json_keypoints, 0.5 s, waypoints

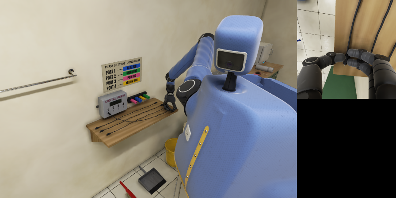R -44 -958 885, -8 -7 -99, 63 -77 1, 4, tips 0 -14 158, 15 12 159, -15 12 160. Base. Camera 418 520 1778, -15 -88 -45, -99 15 3
{"arm": {"points": [-34.8, -949.1, 1004.5, -51.6, -948.4, 885.0, -36.4, -967.0, 885.2], "thumb": [0.0, -14.4, 158.0], "index": [15.2, 12.0, 158.9], "middle": [-15.2, 12.2, 160.2]}, "base": [0.0, 0.0, 0.000]}

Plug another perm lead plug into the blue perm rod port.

{"arm": {"points": [12.5, -950.7, 1049.5, -2.9, -955.1, 930.2, 14.0, -965.8, 930.1], "thumb": [0.0, 0.5, 149.3], "index": [15.2, 1.5, 153.6], "middle": [-15.2, -1.9, 153.2]}}
